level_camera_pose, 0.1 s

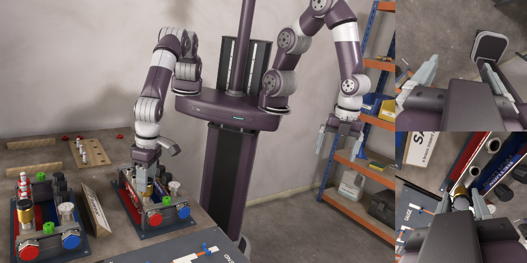R -104 472 763, 1 100 0, 28 0 96, 45. L 482 374 879, 0 100 0, -94 0 35, 94. Base. Camera 600, 4 36 93, 100 -10 0
R474618441501600500528500596045 L621593470500600500406500535094 B500500500

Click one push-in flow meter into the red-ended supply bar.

R474615441501600500528500596045
